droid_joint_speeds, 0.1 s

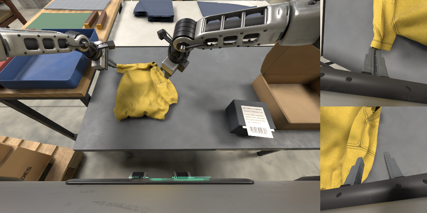R joints 93 23 -108 95 -110 62 27, 516 -46 94, 37 10 -92, 75 -62 24, 44. L joints 88 37 -119 66 -75 31 -69, 629 235 35, 45 -26 -85, -89 0 -47, 2. Torso joints 409. Base. Head 0 58. Camera 109 0 467, 53 0 -85, 0 -100 0

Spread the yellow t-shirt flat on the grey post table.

[-0.01, 0.07, 0.05, 0.29, -0.04, 0.24, 0.79, 0.60, 0.00, 0.00, 0.00, 0.00, 0.00, 0.00, 0.00, 0.97, 0.000, 0.000, 0.000, 0.00, 0.00, 0.00]
